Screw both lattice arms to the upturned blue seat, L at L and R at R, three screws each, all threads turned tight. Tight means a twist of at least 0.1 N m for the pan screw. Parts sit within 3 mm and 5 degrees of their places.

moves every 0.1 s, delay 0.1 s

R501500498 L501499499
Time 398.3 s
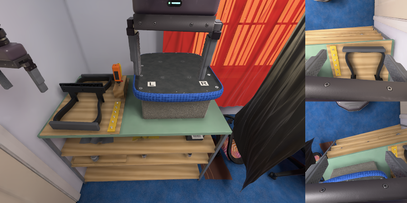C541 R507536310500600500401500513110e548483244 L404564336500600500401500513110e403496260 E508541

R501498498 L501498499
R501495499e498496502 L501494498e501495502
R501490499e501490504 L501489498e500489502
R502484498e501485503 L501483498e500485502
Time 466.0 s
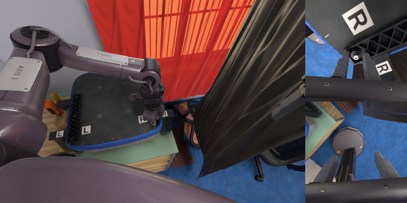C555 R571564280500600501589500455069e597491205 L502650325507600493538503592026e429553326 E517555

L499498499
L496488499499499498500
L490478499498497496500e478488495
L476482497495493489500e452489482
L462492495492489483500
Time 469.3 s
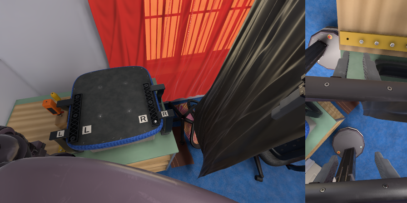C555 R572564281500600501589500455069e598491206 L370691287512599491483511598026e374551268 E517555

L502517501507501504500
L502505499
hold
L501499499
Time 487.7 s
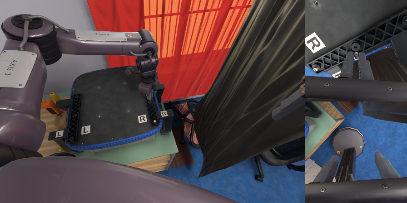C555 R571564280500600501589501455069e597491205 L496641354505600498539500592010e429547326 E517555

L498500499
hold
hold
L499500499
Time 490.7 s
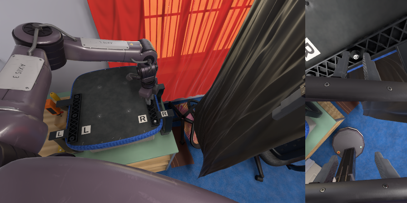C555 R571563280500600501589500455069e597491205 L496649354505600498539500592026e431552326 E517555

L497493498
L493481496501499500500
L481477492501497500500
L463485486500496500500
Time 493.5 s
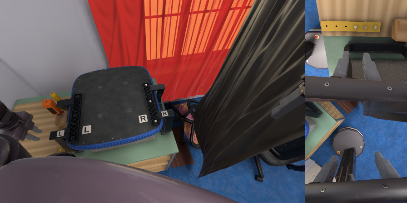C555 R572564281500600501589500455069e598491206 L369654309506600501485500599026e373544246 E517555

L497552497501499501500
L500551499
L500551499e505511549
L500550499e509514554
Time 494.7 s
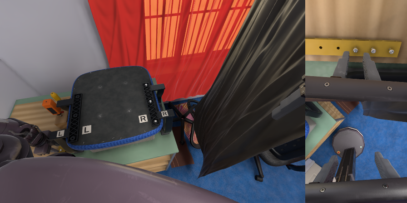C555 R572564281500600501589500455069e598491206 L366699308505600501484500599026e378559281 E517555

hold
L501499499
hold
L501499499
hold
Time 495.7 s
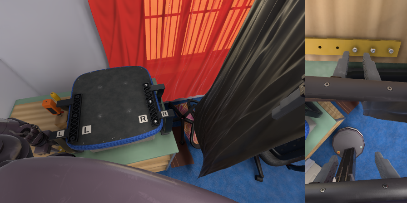C555 R572564281500600501589500455069e598491206 L366700308505600501484499599026e378559281 E517555

L501516498
L501512499500500500481e505512505
L501506499e502508501
L500502498e501504500
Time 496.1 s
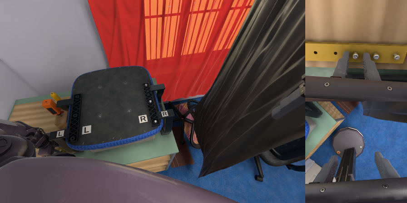C555 R572564281500600500589500455069e598491206 L366706307506600501484500599026e381565285 E517555

Le500501499
hold
hold
hold
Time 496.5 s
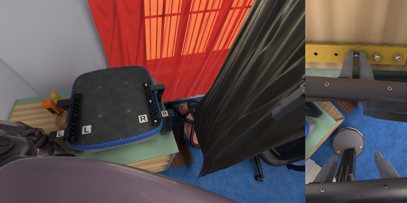C555 R572563281500600501589500455069e598491206 L366706307505600501484500599010e381565285 E517555

L501499499
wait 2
L501488499
L501476499
L501465499
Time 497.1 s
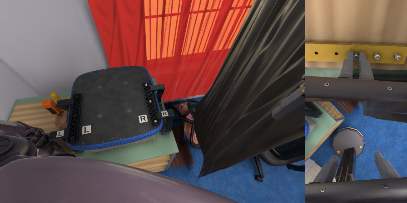C555 R572563281500600500589500455069e598491206 L366705307505600501484500599010e380564284 E517555

L500457498
L500451498
L501448499e492470464
L501447499
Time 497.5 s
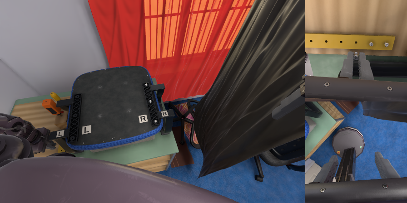C555 R572564281500600500589500455069e598491206 L366690307505600501484499599010e374551270 E517555

L501447499
L502447499500501500500
L504447499
L512449498499504500500
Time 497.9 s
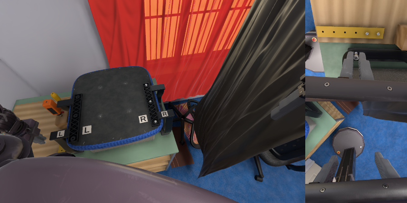C555 R572564281500600500589500455069e598491206 L367664307505600502484499599010e373540255 E517555

L522454497499508500500
L534463497500512500500
L544474497500515499500e503495488
L549486497500518499500
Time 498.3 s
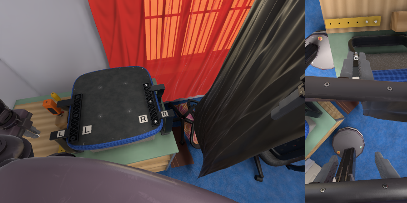C555 R572564281500600501589500455069e598491206 L376644307504600501496499600010e375532245 E517555

L552494497500519500500
L552500497499518500500
L549502497500517500500
L539502497500514500500
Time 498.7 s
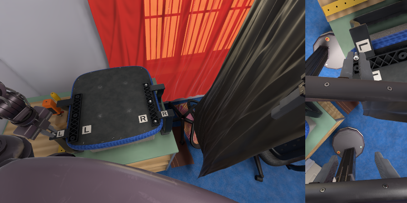C555 R571564281500600501589500455069e598491206 L397640306504600499523500597010e375532247 E517555

L528501497500510499500
L515500497500505499500
hold
hold
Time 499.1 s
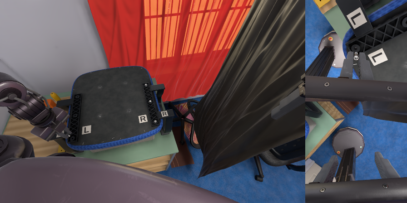C555 R571564281500600500589500455069e597491206 L410641305505600498539500592010e374534251 E517555

L500499499500500500500
L500500499
L501505499
L501510498
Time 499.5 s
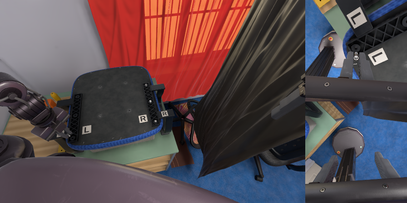C555 R571564281500600501589500455069e598491206 L410641305505600498539500592010e374534252 E517555

L501511498
L501509498
L500507499
L501505499
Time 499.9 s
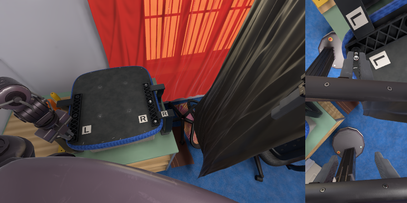C555 R571564281500600501589500455069e598491206 L410646305505600498539500592010e374535254 E517555

L501505499
L501505499
L501505499
L500504498
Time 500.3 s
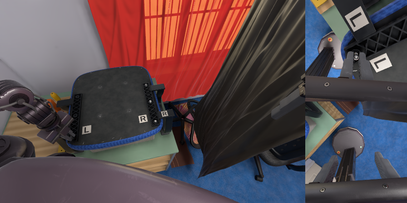C555 R571564281500600501589500455069e598491206 L410649305505600498539500592010e374536256 E517555

L500502498
hold
hold
hold
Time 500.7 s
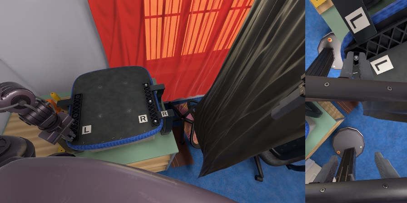C555 R571564281500600501589500455069e598491206 L410650305505600498539500592010e374537256 E517555

hold
L501499499500500500516
hold
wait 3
L501499498
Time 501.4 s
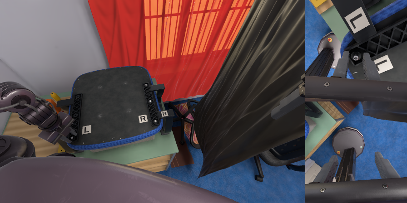C555 R571564281500600501589500455069e598491206 L410650305505600498539500592026e374537257 E517555

L500497498e500503498
L497487499500499500500e500499491
L491478501500497500500e501494486
L476481505500492500500e502492486
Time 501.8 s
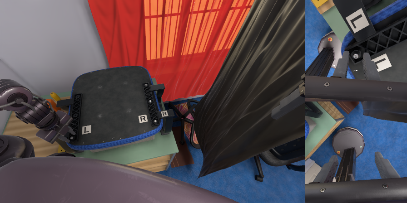C555 R571564281500600500589500455069e598491206 L410648305505600498538500592026e374536254 E517555

L461489509500486500500e501494486
L453495511500484500500
L451498512500483500500
L451502512500483501500
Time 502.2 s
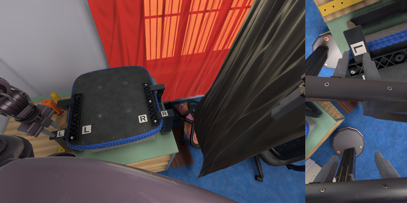C555 R571564281500600501589500455069e597491206 L392642310506600499518500598026e374534249 E517555

L452506512500484501500
L456515511500485500500
L462525509501486500500
L471536506501490501500
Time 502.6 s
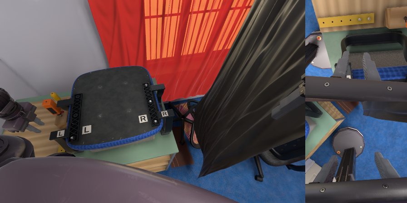C555 R572564281500600501589500455069e598491206 L371648315506600500493500600026e374535253 E517555

L481543504500494501500
L491548502500496501500
L498550500
L501550499
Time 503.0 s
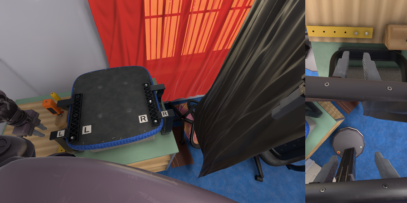C555 R572564281500600501589500455069e598491206 L364665317505600500484501599026e374543264 E517555

L501549498
L501547498
L501544499
L501536499
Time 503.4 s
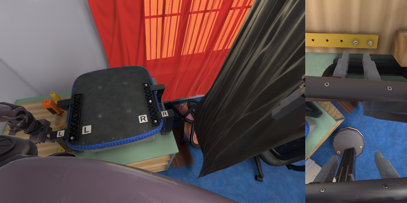C555 R572564281500600501589500455069e598491206 L364687317505600500484500599026e376554276 E517555

L501525499
L501512498
hold
hold
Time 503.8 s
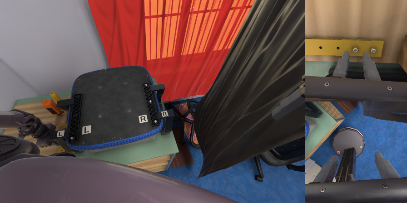C555 R572564281500600501589500455069e598491205 L364699317505600501484500599026e380563282 E517555

hold
L501508499
L501516499
L502516499
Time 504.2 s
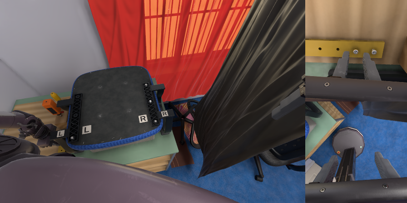C555 R572564281500600501589500455069e598491206 L364702317505600501484500599026e380564283 E517555

L501512499e507510508
L501506498
hold
hold
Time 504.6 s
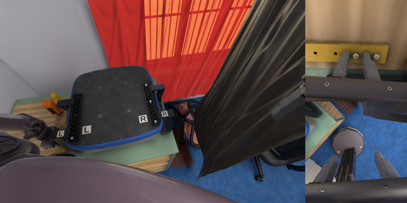C555 R572564281500600500589500455069e598491206 L364706317505600501484500599026e383569286 E517555

L500499499501500500481
hold
L500500499500500500500
hold
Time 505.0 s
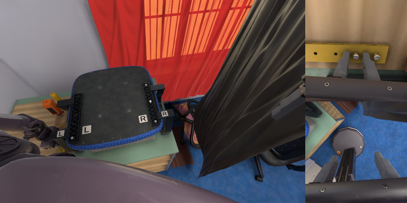C555 R572564281500600501589500455069e598491206 L364706317505600501484499599025e382569286 E517555

hold
hold
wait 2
L500488499
L501476499
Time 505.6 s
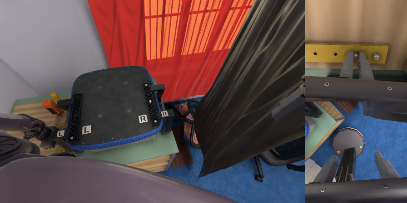C555 R572564281500600501589500455069e598491206 L364706317505600501484500599010e383569286 E517555

L500464499
L501456498
L501449499
L501447499
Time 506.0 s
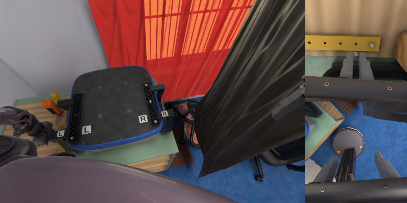C555 R572564281500600500589500455069e598491206 L364689317505600501484499599010e377557279 E517555

L501446499
L501446499
L501447501e497482472
L503447503500501499500e499486476
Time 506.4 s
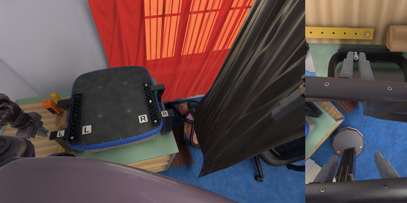C555 R572564281500600500589500455069e598491206 L364666317505600501484499599010e374544265 E517555

L509450510500504499500e500490485
L514454517499507500500e500496495
L521464528499510500500
L527475536500512500500
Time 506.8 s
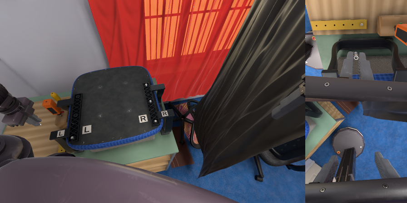C555 R572564281500600501589500455069e598491206 L367647322505600501490499600010e373540257 E517555

L530487540500513500500
L532496542500514500500
L532500542500515500500
L532501541500515500500
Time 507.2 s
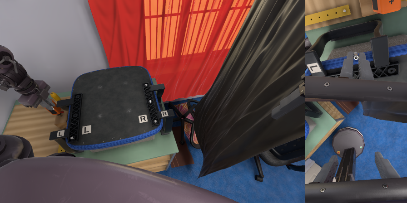C555 R572564281500600500589500455069e598491206 L380640339505600500510500600010e374546269 E517555

L531501540500514500500
L529501537500514500500
L524500530500511500500
L518500521500508500500e515507524
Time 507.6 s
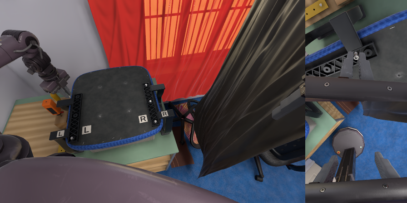C555 R572564281500600501589500455069e598491205 L394641358505600498534500594010e381556287 E517555

L509500511501504500500
hold
L500499497
hold
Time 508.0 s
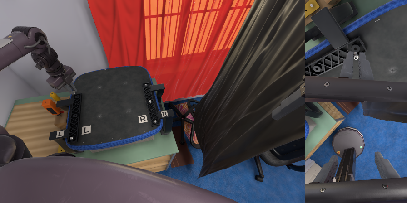C555 R571563280500600501589500455069e597491205 L397641363505600498539500592010e384558293 E517555

hold
hold
L502499499
hold
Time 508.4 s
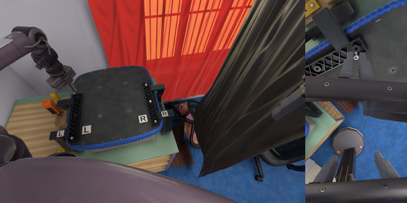C555 R571564281500600501589500455069e598491205 L397641363505600498539500592010e384558293 E517555

hold
hold
L502506498502500499500
L502512498503500499500
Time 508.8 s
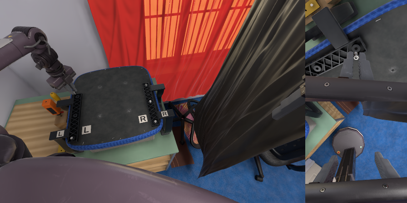C555 R571563281500600501589500455069e598491205 L398642363505600499539499592010e384558293 E517555

L501511498503500499500
L501508498
L501507498
L501507498
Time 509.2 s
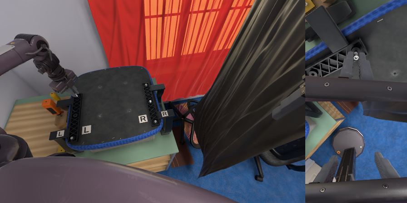C555 R571563281500600501589500455069e598491205 L398647363507600502539496592010e383558291 E517555

L500506498
L500505498
hold
L501500498
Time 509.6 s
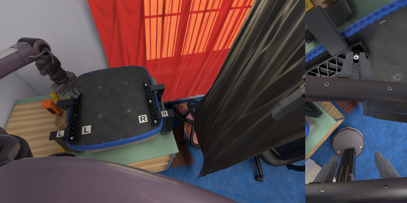C555 R571564281500600501589500455069e598491205 L398649363506600502539496592010e383559291 E517555

hold
hold
hold
L501499498500500500516
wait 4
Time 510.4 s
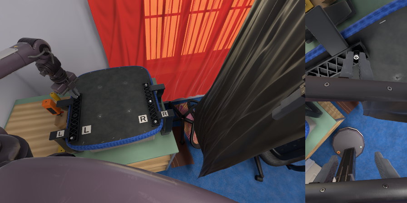C555 R571564281500600501589500455069e598491205 L398650363507600502539496592011e383559291 E517555

hold
L500497499
L498487496500499500500
L493477492500497500500
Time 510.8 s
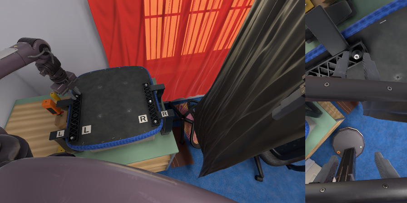C555 R571564281500600501589500455069e598491205 L398649362507600502539496592026e383559291 E517555

L482480480500492500500
L471488468499486500500
L464495462499484500500
L464498461499484500500
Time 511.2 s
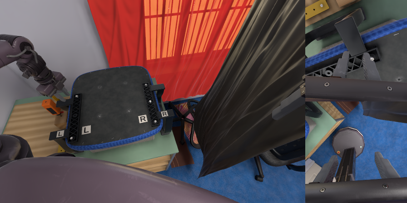C555 R571564280500600500589500455069e597491205 L388642353506600502524497597026e378554282 E517555

L464501462499484500500
L465505463498484500500
L467514465498485500500
L471524469499486501500
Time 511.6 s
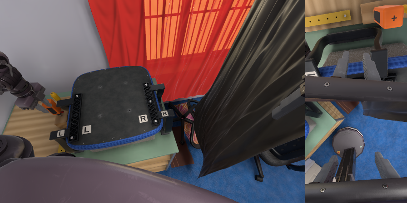C555 R572564281500600501589500455069e598491206 L372644337506600501500499600026e374546269 E517555

L477534475500489501500
L484542482500493500500
L492548490500496500500
L496550495
